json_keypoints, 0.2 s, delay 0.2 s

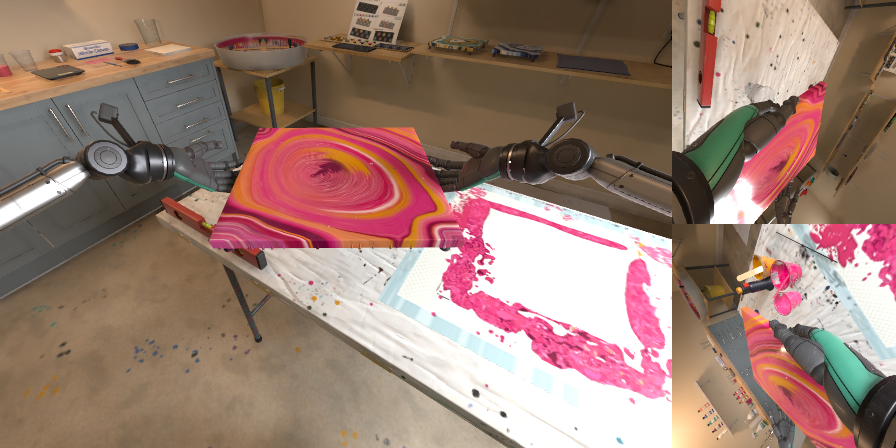R 633 -193 223, 52 84 14, 43 -11 -90, 15, tips 69 88 87, 30 114 118, 5 122 125, -19 114 119, -42 97 103. L 634 187 222, 50 -85 14, -43 -11 89, 16, tips 69 -87 87, 30 -115 118, 5 -122 124, -19 -115 119, -42 -98 103. Base. Head 0 38. Camera 126 -1 489, 73 0 -68, 0 -100 0
{"right": {"points": [571.4, -294.1, 206.2, 625.9, -190.7, 238.6, 641.0, -194.7, 207.0], "thumb": [68.6, 88.0, 86.9], "index": [29.9, 114.3, 118.0], "middle": [5.5, 122.1, 124.7], "ring": [-18.8, 114.5, 119.5], "little": [-42.0, 96.9, 102.6]}, "left": {"points": [573.3, 289.6, 204.8, 625.9, 185.3, 237.7, 641.6, 189.2, 205.4], "thumb": [68.9, -87.3, 86.5], "index": [29.7, -114.6, 117.8], "middle": [5.1, -122.1, 124.4], "ring": [-19.1, -114.6, 119.1], "little": [-42.2, -97.6, 102.7]}, "base": [0.0, 0.0, 0.000], "head": [-0.001, 0.663]}

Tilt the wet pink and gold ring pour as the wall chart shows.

{"right": {"points": [571.0, -293.2, 207.3, 625.8, -190.0, 239.3, 640.2, -193.8, 209.1], "thumb": [68.7, 87.7, 87.0], "index": [29.9, 113.8, 118.1], "middle": [5.7, 119.3, 125.9], "little": [-42.4, 96.4, 103.8]}, "left": {"points": [573.0, 289.8, 205.5, 625.8, 185.5, 237.7, 640.5, 189.1, 207.3], "thumb": [68.8, -87.3, 86.6], "index": [28.9, -112.9, 118.9], "middle": [6.1, -120.0, 126.4], "ring": [-19.0, -114.6, 119.1], "little": [-41.9, -96.8, 103.5]}, "base": [-1.6, 4.0, 0.017]}
